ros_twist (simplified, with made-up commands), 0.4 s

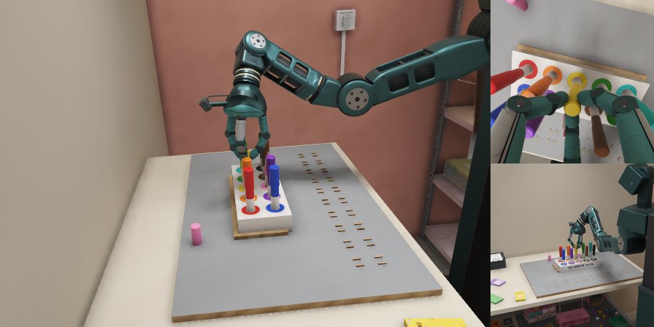R 653 -140 147, 9 8 -99, -57 -82 -12, 13, tips 0 -14 150, 14 8 150, -13 7 151. Camera 947 638 498, -32 -85 -41, -93 38 -6

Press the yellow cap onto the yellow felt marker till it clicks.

twist: {linear: {x: 0.001, y: -0.002, z: 0.034}, angular: {x: 0.00, y: 0.00, z: 0.00}}
gripper: {position: 0.011}
thumb: {thumb_x: 0.000, thumb_y: 0.000, thumb_z: 0.000}
index: {index_x: 0.000, index_y: 0.000, index_z: 0.000}
middle: {middle_x: 0.000, middle_y: 0.000, middle_z: 0.000}
